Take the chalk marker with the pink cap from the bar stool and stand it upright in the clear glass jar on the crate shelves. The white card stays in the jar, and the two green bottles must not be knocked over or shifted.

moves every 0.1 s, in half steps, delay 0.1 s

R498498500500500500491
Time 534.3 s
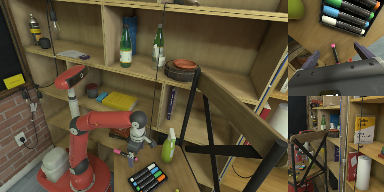C531 R502664379500600500463500407110e427641405

R492496503
R481494508500500500466
R462492519
R441494531500502500460
R424498539500502500460
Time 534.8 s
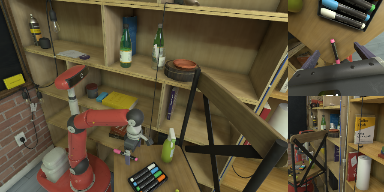C531 R496663382500600500462500407105e423640407

R418506543500502500460
R420516541502502500463
R426524537
R443524529
R462518521
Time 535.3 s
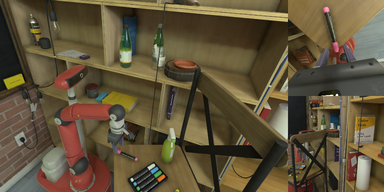C531 R476667393500600500461500408046e401640419

R481510510
hold
hold
hold
R498500498
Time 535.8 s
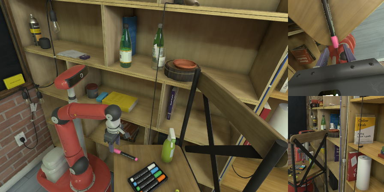C531 R472669395500600500461500408046e396641422

R498502498
R500506498
R500514500500502500494
R500522500
R500526498500500500496
R500524498
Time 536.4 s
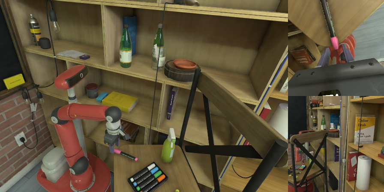C531 R472672396500600500460500408040e395641423

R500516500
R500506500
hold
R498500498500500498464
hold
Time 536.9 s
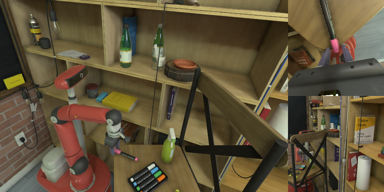C531 R473676396500600500460500408029e394642423

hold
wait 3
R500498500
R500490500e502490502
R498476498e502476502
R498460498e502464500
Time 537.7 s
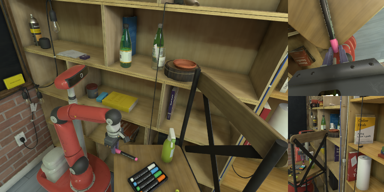C531 R473674396500600500460500408019e394639424

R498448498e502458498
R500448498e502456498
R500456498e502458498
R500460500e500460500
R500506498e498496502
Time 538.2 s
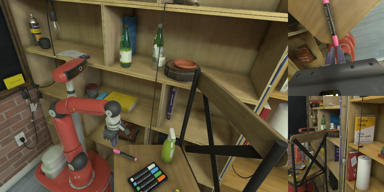C531 R472663395500600500460500408002e394630423

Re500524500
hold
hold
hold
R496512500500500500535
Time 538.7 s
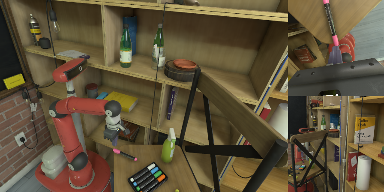C531 R473663395500600500460500408000e394631423

R496522500500500500540
R496526500500500500540
R496524500500500500527
R496514500
hold
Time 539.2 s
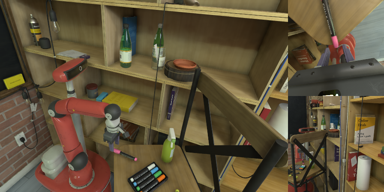C531 R472669396500600500460500408046e392631424

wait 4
R500498496
hold
hold
hold
R500506500
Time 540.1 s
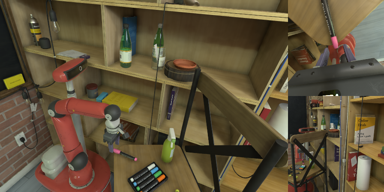C531 R472669395500600500460500408046e392631424

R500514500500500502495
R500522498
R500526498500498500492
R498522498
R498516498
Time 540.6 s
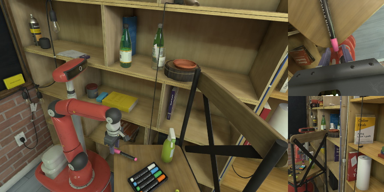C531 R472674395500600500461500408036e392631424

R500508498
hold
hold
R500500500502500500464
hold
hold
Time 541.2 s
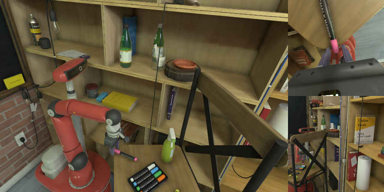C531 R472676395500600501461500408022e392631424

R498498498
hold
hold
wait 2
R500496498
R500482498e500482502
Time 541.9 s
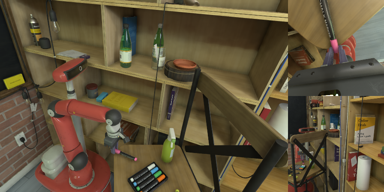C531 R472676395499600501461500408017e392631424

R500464500e500464502
R498454500e500456500
R498450498e500458500
R500452498e500458500
R500464498e500458500
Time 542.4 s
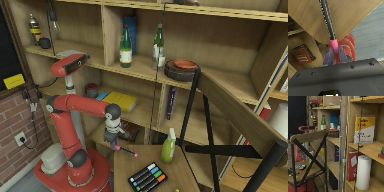C531 R472665395500600501461500408017e392621424

R498482498e498470500
hold
R500498500
R500498500
hold
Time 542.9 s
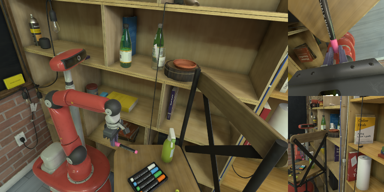C531 R472661395500600501461500408017e392617424

hold
R504496500500504498500
R508492503502508496500
R517486510505514490500
R527478517507520487500
R534470521509524485500
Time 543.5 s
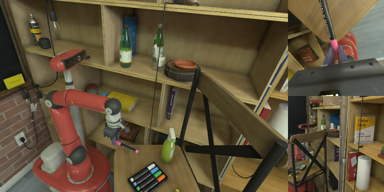C531 R474660397503600502456503410017e392617425

R538466524514528483500
R538464526516528481500
R538462526516528481500
R536460525518530482500
R536458527520530484500
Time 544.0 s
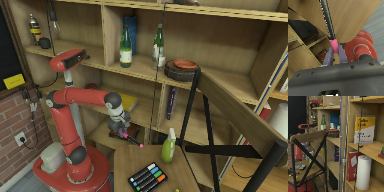C531 R485650404522597512435524428017e394617425

R534454527522528484500
R532454527521526486500
R529452529523526486500
R529450529523526486500
R527448529525526488500
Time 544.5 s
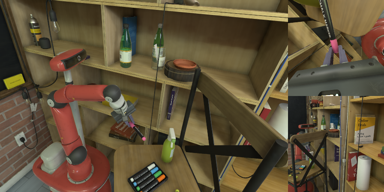C531 R494637412539589523424545454017e395617425

R525448528527524488500
R524446528529522489500
R522444528529522491500
R520444528529522493500
R517444530531520493500
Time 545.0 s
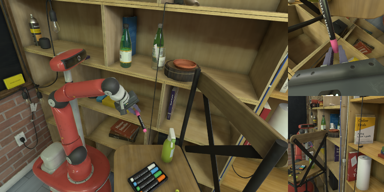C531 R501623421553577534422560485017e396616425

R515442530533518493500
R513440529533518493500
R510438527533518495500
R507438529535516495500
R505438529535514495500
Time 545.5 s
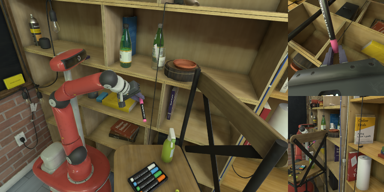C531 R505607429564562545425564518017e397616425

R503438528534512497500
R502436526536512499500
R500436526538510500500
R496436526536508499500
R494436526536508501500
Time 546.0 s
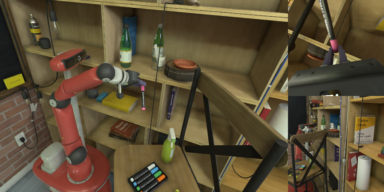C531 R506591436570546555429555544017e398616424

R492436525538506503500
R488434525538504503500
R486436523538502503500
R484436523538502503500
R484436523538500503500
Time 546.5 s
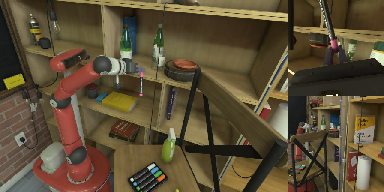C531 R503572444572526565430531565017e399616423

R480436522538498505500
R480442518535498507500e506500503
R478448516531496507500e504500504
R483458512524496504500
R487472505516498501500
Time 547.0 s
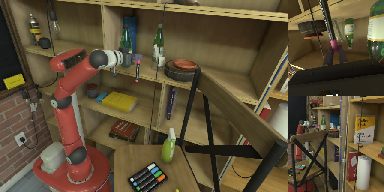C531 R498557450569509572428504569017e400616423

R494486501508498501500
R496494500
R500498498502500500500
hold
hold
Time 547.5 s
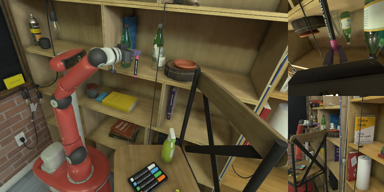C531 R497554451569505573427500569017e400616423

R500490500502500496500
R500478500507500493500
R504462502513500487500
R506446503520500482500
R508432505524500478500
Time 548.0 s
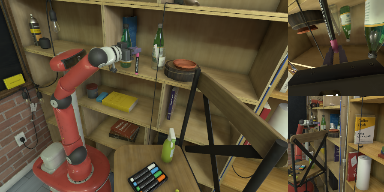C531 R497548452569495573427500569017e400615422

R509426507526500474500
R513426509526500474500
R517426514526500474500
R532432527526500476500
R546442542522500478500
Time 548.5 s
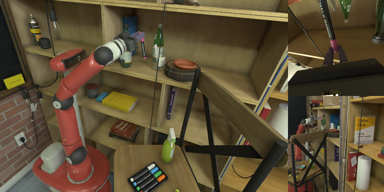C531 R500531455564467569427501568017e405615420

R554460549515500485500
R554478549
R546490544
R539500538
R531516531493500505500
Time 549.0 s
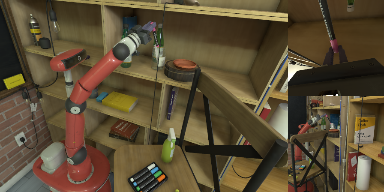C531 R515522468560453564427500569017e427616413

R528532525485500511500
R524544518480500516500
R522552518480500518500
R520556518480502518500
R521556516478502516500
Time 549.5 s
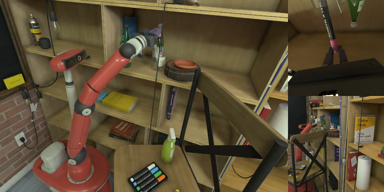C531 R523533475565470570427501569017e433617414

R521554516478500516500
R521552516480500516500
R517546514485500515500
R511538511487500511500
R507532509489500509500
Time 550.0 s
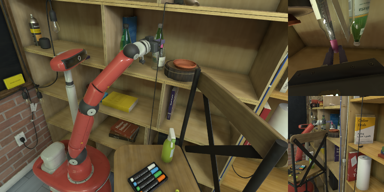C531 R529547480568492573427503569017e438619416

R505524507491500507500
R504516504493500505500
R502510502496500504500
R500504500
hold
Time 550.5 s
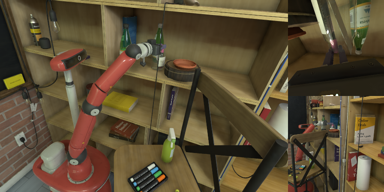C531 R532552481569501573427503569017e441620418

hold
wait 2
R492498499
hold
R494496497
hold
